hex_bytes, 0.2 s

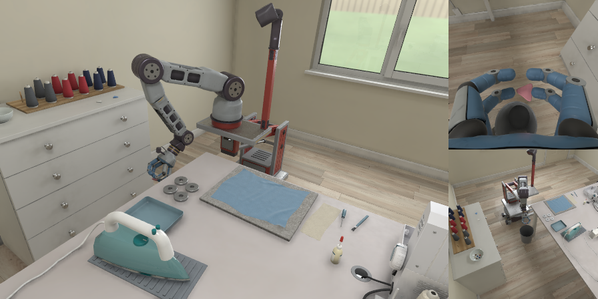R -304 796 1162, -53 65 -54, -72 -1 70, 15, tips 18 -18 129, 18 12 128, -18 21 131, -18 -22 131. Base. Camera 1437, 2 47 88, 100 -5 0

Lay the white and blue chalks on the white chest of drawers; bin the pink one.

59B7DC8418037E882AE1F800800800800800800800800800800800800800800800
